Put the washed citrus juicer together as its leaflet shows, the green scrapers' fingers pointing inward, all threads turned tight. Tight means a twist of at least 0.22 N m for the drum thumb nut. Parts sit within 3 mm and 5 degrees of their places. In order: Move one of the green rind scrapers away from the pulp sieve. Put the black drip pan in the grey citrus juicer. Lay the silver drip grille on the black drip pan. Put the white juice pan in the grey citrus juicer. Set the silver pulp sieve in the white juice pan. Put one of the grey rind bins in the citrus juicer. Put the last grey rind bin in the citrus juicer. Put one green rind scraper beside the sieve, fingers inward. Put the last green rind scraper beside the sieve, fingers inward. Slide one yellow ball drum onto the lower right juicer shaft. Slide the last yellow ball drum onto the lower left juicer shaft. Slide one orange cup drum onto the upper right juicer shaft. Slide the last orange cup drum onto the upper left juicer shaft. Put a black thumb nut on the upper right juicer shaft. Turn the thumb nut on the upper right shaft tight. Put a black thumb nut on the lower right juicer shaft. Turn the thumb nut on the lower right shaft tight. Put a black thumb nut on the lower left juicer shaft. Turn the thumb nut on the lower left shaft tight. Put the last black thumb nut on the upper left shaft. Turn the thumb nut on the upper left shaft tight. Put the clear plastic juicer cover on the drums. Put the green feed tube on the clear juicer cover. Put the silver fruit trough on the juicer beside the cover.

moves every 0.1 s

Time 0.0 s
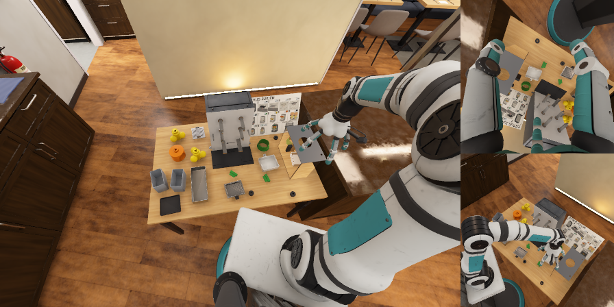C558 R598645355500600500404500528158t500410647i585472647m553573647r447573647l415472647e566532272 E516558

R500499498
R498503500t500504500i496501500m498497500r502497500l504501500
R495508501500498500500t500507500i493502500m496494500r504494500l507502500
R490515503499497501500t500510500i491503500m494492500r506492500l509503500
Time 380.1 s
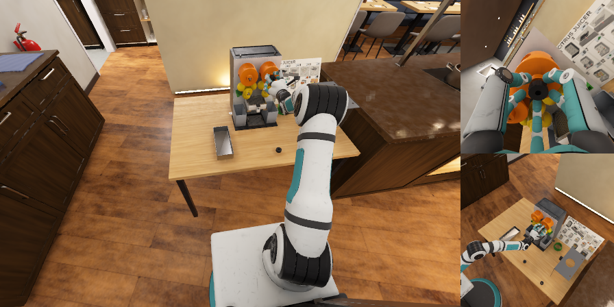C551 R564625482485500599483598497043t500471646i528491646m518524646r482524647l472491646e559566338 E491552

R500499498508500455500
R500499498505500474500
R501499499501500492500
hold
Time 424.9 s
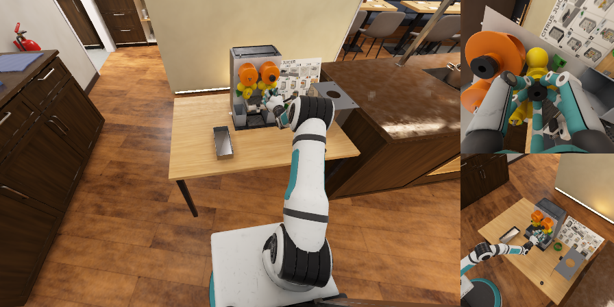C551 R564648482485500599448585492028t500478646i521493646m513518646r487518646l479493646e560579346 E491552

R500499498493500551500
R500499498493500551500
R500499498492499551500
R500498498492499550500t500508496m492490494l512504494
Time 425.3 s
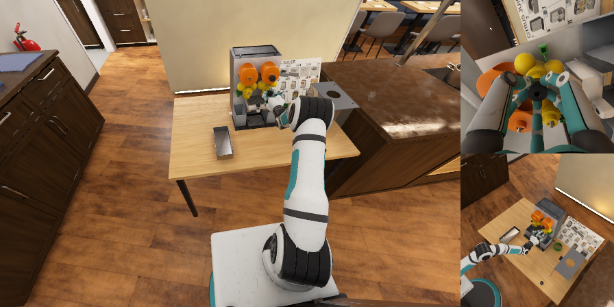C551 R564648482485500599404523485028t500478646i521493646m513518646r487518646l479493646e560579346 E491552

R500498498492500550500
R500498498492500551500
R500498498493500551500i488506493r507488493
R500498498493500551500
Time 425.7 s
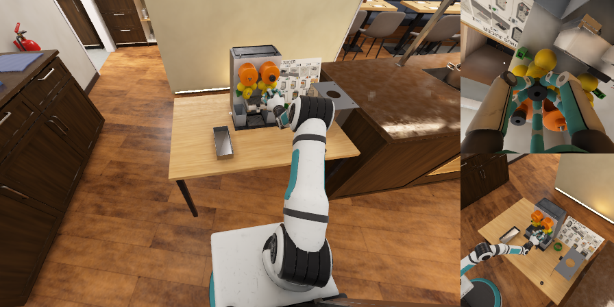C551 R564648482485500599411456486028t500478646i521493646m513518646r487518646l479493646e560579346 E491552

R500498498492500551500
R500498498492500550500
R500498498493500550500
R500498498493500551500
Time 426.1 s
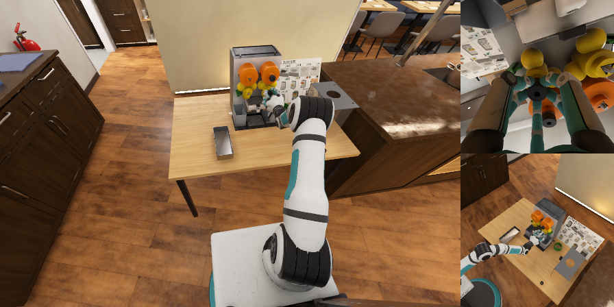C551 R564648482485500599477403497028t500478646i521493646m513518646r487518646l479493646e560579346 E491552

R500498498493500551500
R500498498492500551500
R500498498492499551500
R501498498493500551500
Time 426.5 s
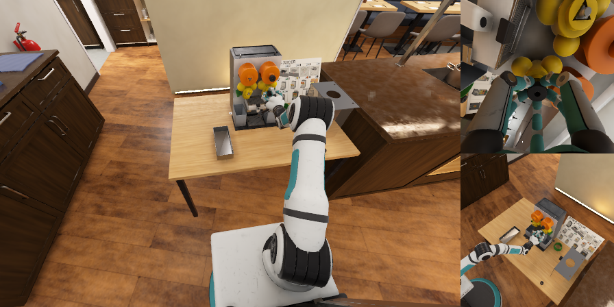C551 R564648482485500599552415508028t500478646i521493646m513518646r487518646l479493646e560579346 E491552

R501498498493500550500
R500498498493500550500
R501498498492500551500
R501498498492500551500
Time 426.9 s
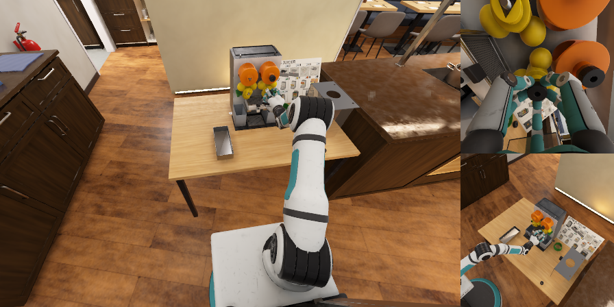C551 R564648482485500599596477515028t500478646i521493646m513518646r487518646l479493646e560579346 E491552

R501498498493500551500
R501498498493500551500
R501499498492500551500
R501499498492500551500
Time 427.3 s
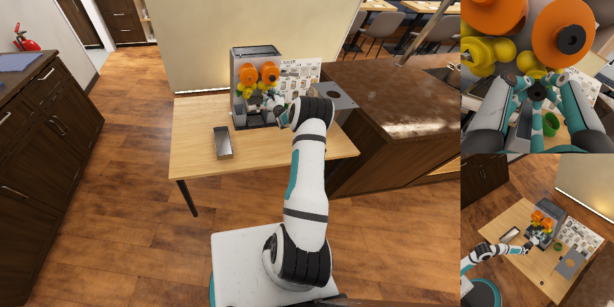C551 R564648482485500599584553513028t500478646i521493646m513518646r487518646l479493646e560579346 E491552

R500499498493500550500
R500499498495500537500
R500499498497500517500
hold
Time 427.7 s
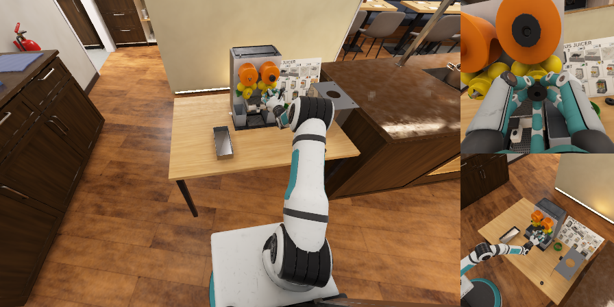C551 R564648482484500599545589507028t500478646i521493646m513518646r487518646l479493646e560579346 E491552

hold
Rt500506498i492505496m495492496r506492496l509504496
Rt500502499i498501499m499498499r502498499l503501499
Rt500499500i501500500m500501500r499500500l499500500
Rr499500500
Rt500499500m500500499r499500500l499500500
Rt500499500i500500499m500500499r499501500l499500500
Rt500497499i503499499m502502499r498503499l497499499
Rt500495500i506498500m504504500r497504499l495498500
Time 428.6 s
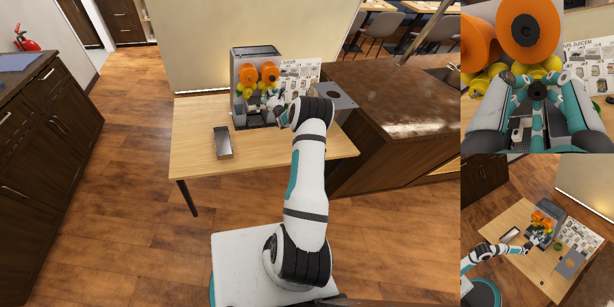C551 R564648482485500599545589507035t500475646i524492645m515521645r485521646l476492646e560579346 E491552

hold
R501498499t500496501i503499501m502503501l497499501
R501498499501500495500
R500498499504500476500l499500500
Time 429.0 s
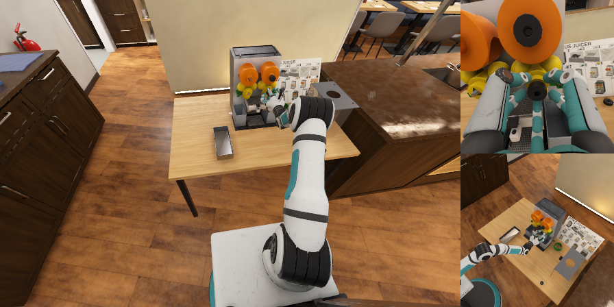C551 R564648482485500599553585508043t500470647i528491646m517524646r483524646l472490647e561579346 E491552

R500499499507500458500
R500499499508500451500
R500499499508501450500
R500498499508501450500
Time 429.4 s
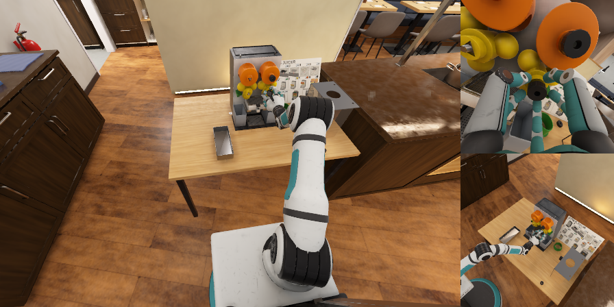C551 R564648482485500599593534514043t500470647i528491646m517524646r483524646l472491646e560579346 E491552

R500499499508500450500
R500499499507500450500
R500499499507500450500
R500498499508500449500
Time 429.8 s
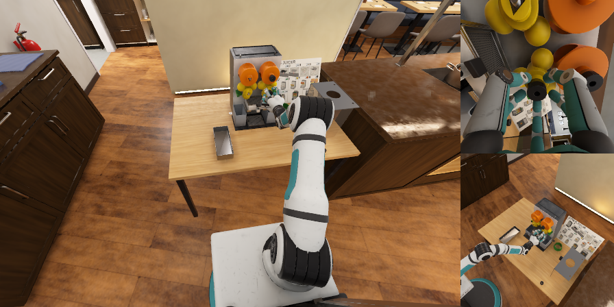C551 R564648482485500599590458514043t500470647i528491646m517524646r483524646l472491646e560579346 E491552

R501499499508500449500
R500499499508500450500
R500499499508500450500
R500499499507500450500
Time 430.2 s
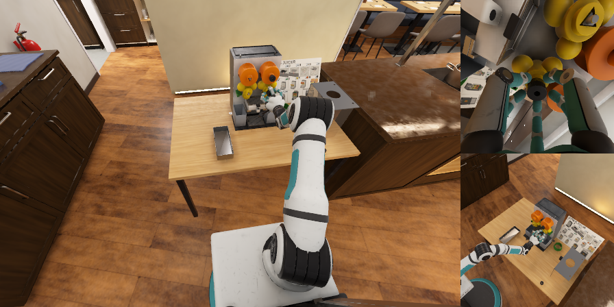C551 R564648482485500599524403503043t500470647i528491646m517524646r483524646l472491646e560579346 E491552

R500499499507500450500
R500498499508500450500
R501499499508500450500
R501499499508501450500
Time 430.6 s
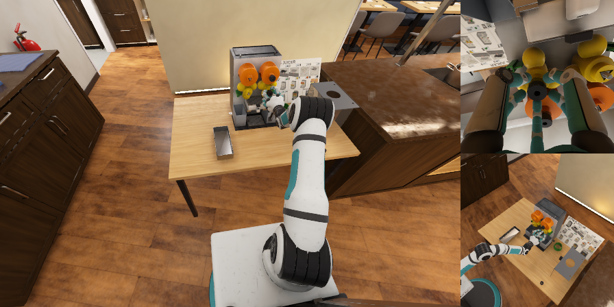C551 R564648482484500599458409493043t500470647i528491646m517524646r483524646l472491646e561579346 E491552

R500499499508501450500
R499499499508500450500
R500498499508500450500
R501498499508500450500
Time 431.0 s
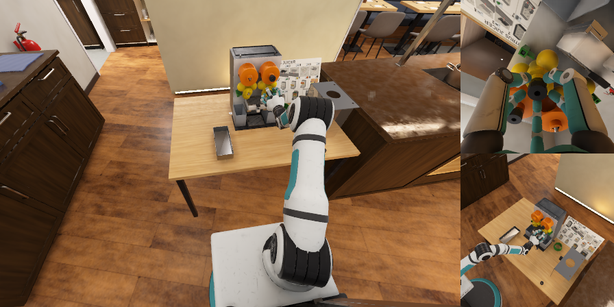C551 R564648482485500599404475485043t500470647i528491646m517524646r483524646l472491646e560579346 E491552

R500499499508500449500
R500499499508500449500
R500499499508501450500
R500499499508501450500
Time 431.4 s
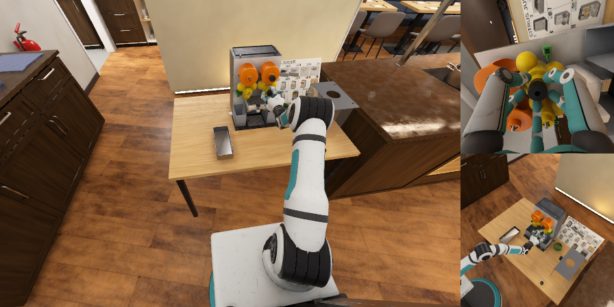C551 R564648482485499599415551487043t500470647i528491646m517524646r483524646l472491646e560579346 E491552

R500499499507500450500
R500499499507500450500
R500499499508500450500
R500499499508500450500
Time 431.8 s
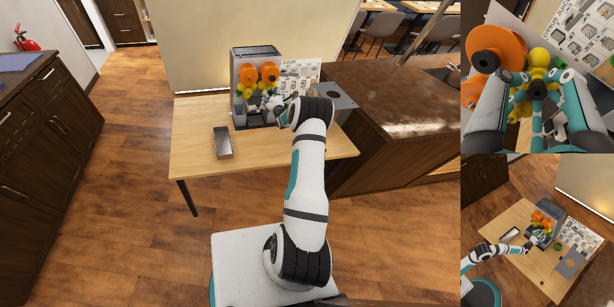C551 R564648482485500599476597496043t500470647i528491646m517524646r483524646l472491646e560579346 E491552

R500498499507500455500
R500498499504500473500
hold
hold
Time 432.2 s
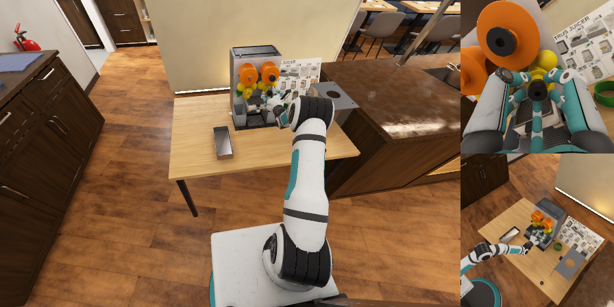C551 R564648482485500599509600501043t500470647i528491646m517524646r483524646l472491646e560579346 E491552

Rr500501500
Rt500504500i497501500m498497500r502498500l503501500
Rt500505500i496501500m498496500r502497500l504502500
Rt500505500i496501500m498496500
Rt500505500i496501500m497496500r502497500l504502500
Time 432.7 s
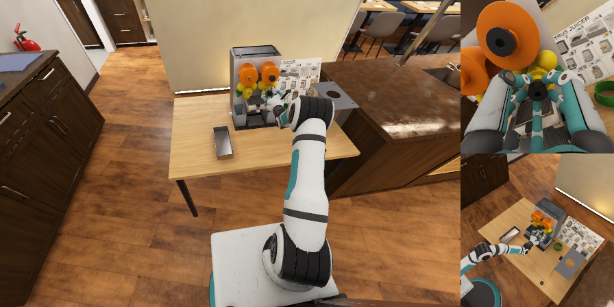C551 R564648482485500599509600501035t500475647i525492646m515521646r484521646l475492646e560579346 E491552

Ri496501500m497497500r502497500l504501500
Rm498497500r502497500
Rt500503499i496501499m497496498r502498499l503501499
Rt500506497i493503496m495492496r504494497l508502496
R500499499499500513500t500507496i491503495m494491494r505493495l509503495
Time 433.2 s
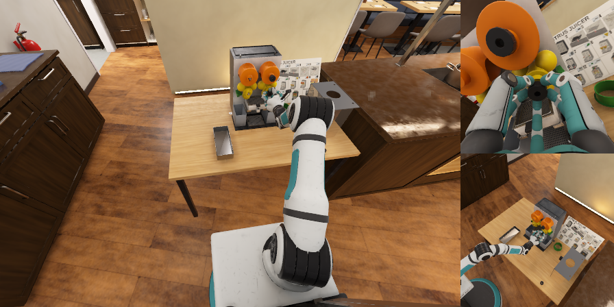C551 R564648482485500599509600501031t500477647i522493647m514519647r486519646l478493647e560579346 E491552

R500499499495500534500t500506497i493502496m495493495r504494496l508502496
R500499499493500547500r503495497l507502497
R500499498493500550500t500507496i491504495m493491495r505493496l509503495
R500499498492500550500t500510495i488505493m490488493r507490494l513504493
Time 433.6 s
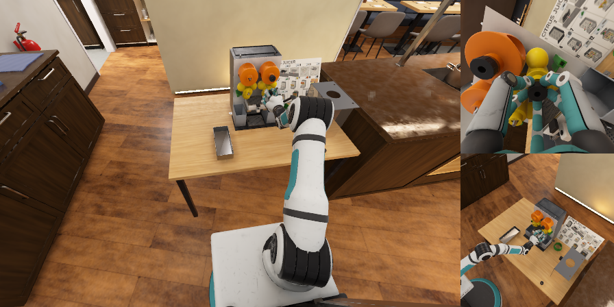C551 R564648482485499599448585493029t500478646i521492646m514519646r487519645l479494646e560579346 E491552

R500499498492499550500t500511494i486506492m489487492r508488493l514504492
R500499498493500551500t500511494i485506492m489486491l515504492
R500499498492500551500t500512494m488486491r508487493l516504492
R500499498492500550500r508487492l516504491
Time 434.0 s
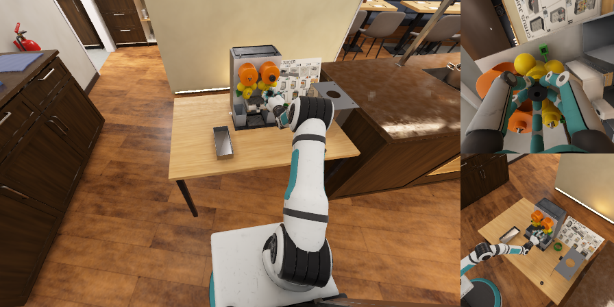C551 R564648482485500599404523485028t500479646i520493645m514518646r487518645l479494645e560579346 E491552

R500498498493500550500i485507491m488486490
R500498498493500550500
R500498498492500550500
R500498498492499551500
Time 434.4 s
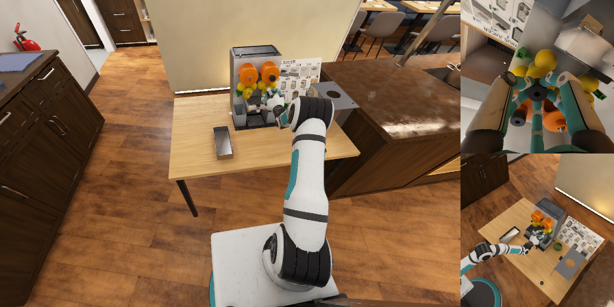C551 R564648482485500599416448488028t500479646i520493645m513518646r487518645l479494645e560579346 E491552

R500498498493500551500
R500498498493500550500
R500498498493500550500
R500498498492500550500
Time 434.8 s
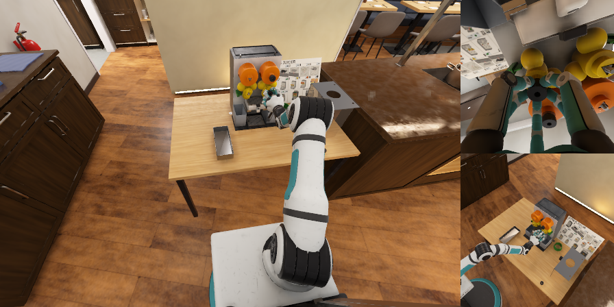C551 R564648482485500599477403496028t500479646i520493645m513518645r487518645l479493645e560579346 E491552

R500498498492500550500
R501498498493500550500i486506492m490486491l517503491
R501498498493500551500
R501498498493500551500
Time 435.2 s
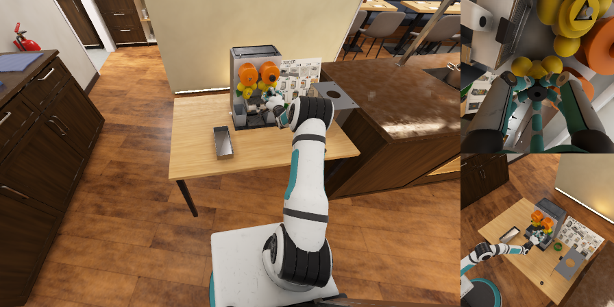C551 R564648482485500599543410507028t500479646i520493645m513518645r486518645l479493645e560579346 E491552

R501498498493500550500
R501498498493500550500
R501498498493500551500
R501498498493500551500
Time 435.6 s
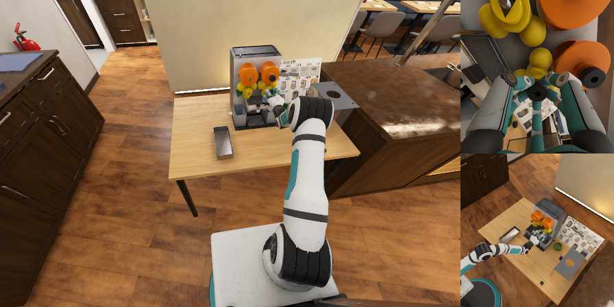C551 R564648483485500599596477514028t500479646i520493645m513518645r486518645l479493645e560579346 E491552

R501498498492500550500
R501498498492500550500
R501499498493500550500
R501499498493500550500
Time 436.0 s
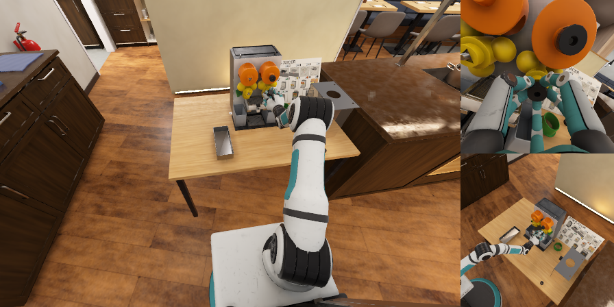C551 R564648483485500599589544514028t500479646i520493645m513518645r486518645l479493645e560579346 E491552

R501499498492500550500
R501499498494500537500m489486491r510488492l517504491
R501499498498500517500
hold
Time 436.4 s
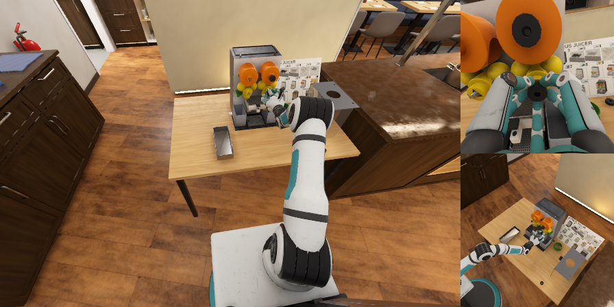C551 R564648483484500599547588507028t500479646i520493645m513518646r487518645l479493645e561579346 E491552

hold
Rt500509496i490504495m492490494r506492495l512503494
Rt500503499i497501499m498497499r502497499l504501499
Rt500499500i501500500m500501500r500501500l499500500
hold
Rt500499499m500500499r500501499
Ri501500499m501500499r500500499l500500499
Rt500497500i503499500m502502500r498502500l497499500
Rt500496500i504499500m503503500r498503500l496498500
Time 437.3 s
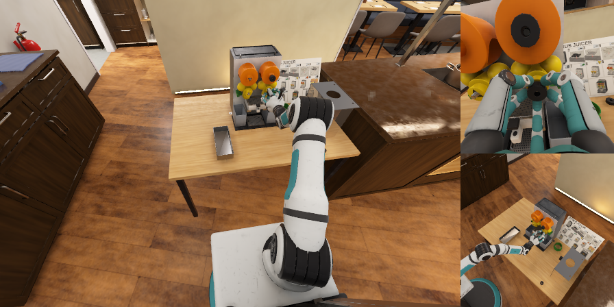C551 R564648483484500599546589508033t500476646i523492645m515520646r485520645l476493646e561579347 E491552

Ri503499500m502503500
Rt500497500i502499500m501502500
R500498499501500495500i502500501m501502501r499501501
R500498499504500476500t500498501i502500501r499501501l499500501
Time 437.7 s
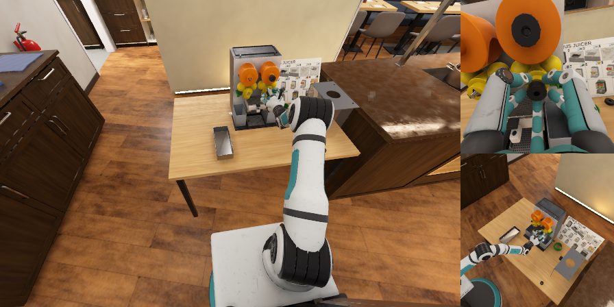C551 R564648483485500599547588508040t500472646i526491645m517523646r484522645l473491646e561579346 E491552

R500499499506501458500i502500501r499502501l499500501
R500499499507501451500
R499499499508500450500
R500499499508500450500
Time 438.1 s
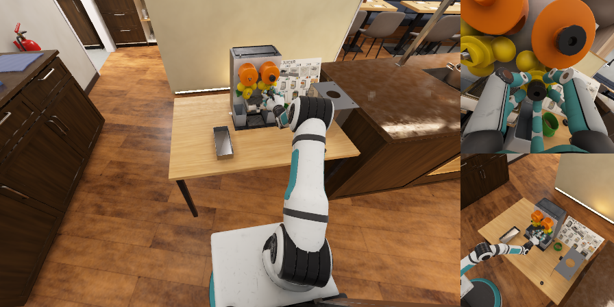C551 R564648483485500599593534514043t500470647i528491646m518524647r483524646l472491647e560579346 E491552

R500499499508500450500
R500499499507500449500i501500500
R500499499507500449500
R500498499508500450500
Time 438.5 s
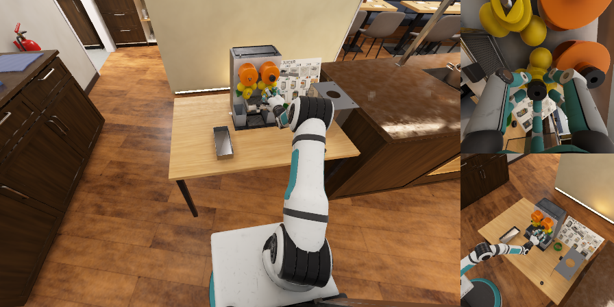C551 R564648483485500599593466514043t500470647i528491646m518524647r483524646l472491647e560579346 E491552

R500499499508500450500
R500499499508500450500
R500499499508500450500
R501499499508500450500
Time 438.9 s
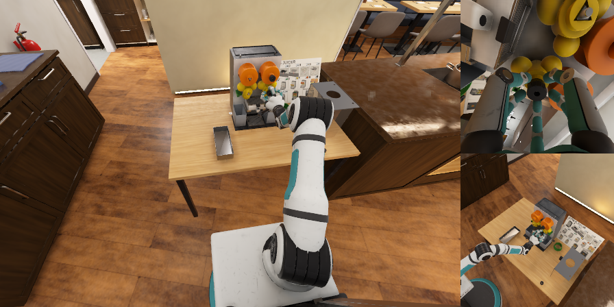C551 R564648483485499599542410506043t500470647i528491646m518524647r483524646l472491647e560579347 E491552

R501499499507500450500
R500498499507501450500
R500498499508500450500
R500499499508500450500
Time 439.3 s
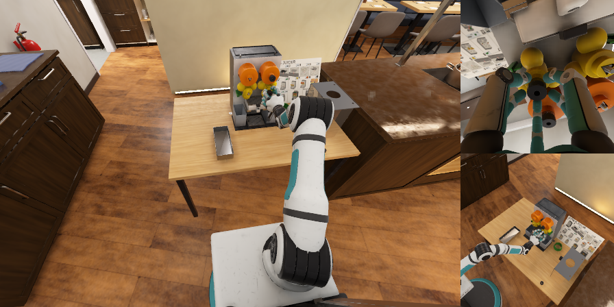C551 R564648483485500599458410493043t500470647i528491646m518524647r483524646l472491647e560579346 E491552

R500499499508500450500
R500499499508500450500
R500499499508501450500
R500499499508501450500
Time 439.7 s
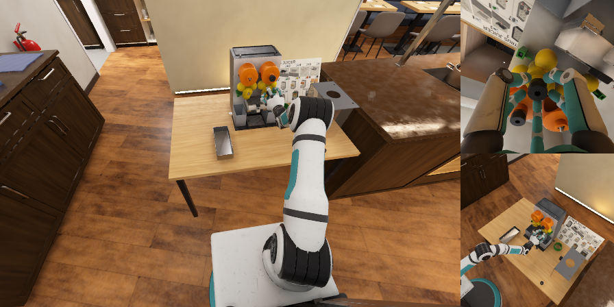C551 R564648483485500599407466486043t500470647i528491646m518524647r483524646l472491647e560579347 E491552

R500499499508500449500
R500499499508500449500
R500499499508500450500
R500498499507500450500
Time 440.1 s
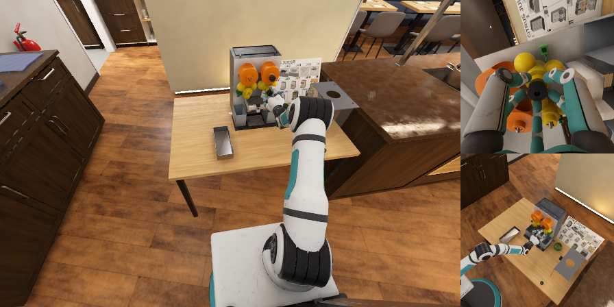C551 R564648483485500599407534486043t500470647i528491646m518524647r483524646l472491647e560579347 E491552

R501498499508500450500
R500499498508500450500
R500500499508501450500
R500499499508500450500
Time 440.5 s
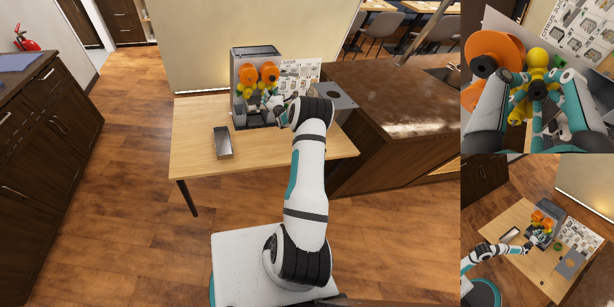C551 R564648483485500599467594495043t500470647i528491646m518524647r483524646l472491647e560579346 E491552

R500499499507500455500
R501498499504500473500
hold
R500499499
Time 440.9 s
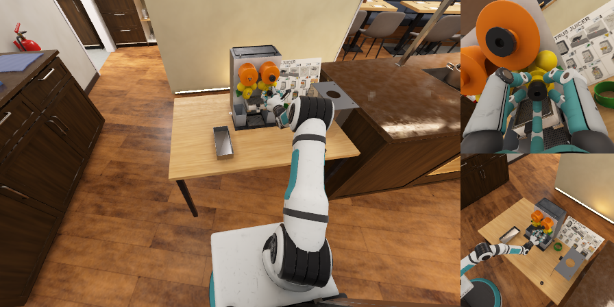C551 R564648483485500599510600501043t500470647i528491646m518524647r483524646l472491647e560579346 E491552

hold
Rt500502500i499500500m499499500r500499500l502501500
Rt500505500i496501500m497496500r502497500l505502500
Rt500505500
Rt500505500i496501501m497496500r502497501l505502500
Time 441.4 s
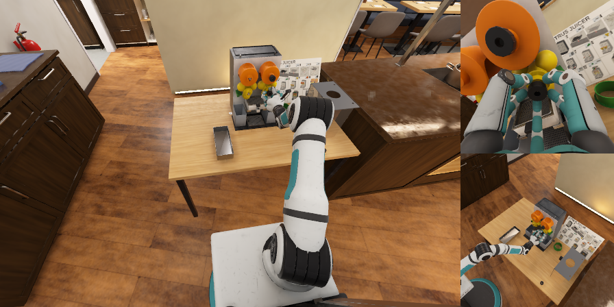C551 R564648483485500599509600501039t500473647i527491646m516522647r483523646l474492647e560579346 E491552

Rt500504500i496501500m497497500r502497501l504501500
Ri496501500r503497500
Rt500504498i494502497m496495497r503496497l506502497
Rt500509495i488504494m492489493r507490494l513504493
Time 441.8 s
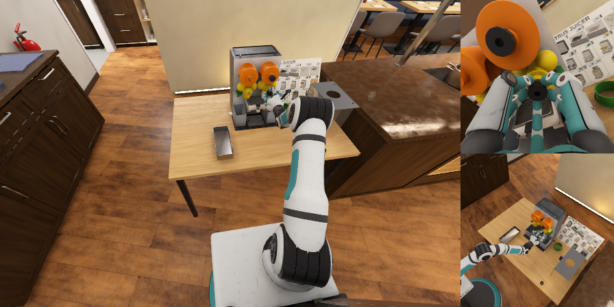C551 R564648483485500599509600501031t500477647i522493646m514519647r486519646l479493647e560579346 E491552

R500499499500500505500t500511494i486504492m491487491r508489492l516505491
R500499498497500523500t500509496i490503495m492489494r506491495l513504494
R500499498494500542500t500508496m492490494r506492495l512503494
R500499498492500550500t500509495i489504494m491490493r506491495l513503493
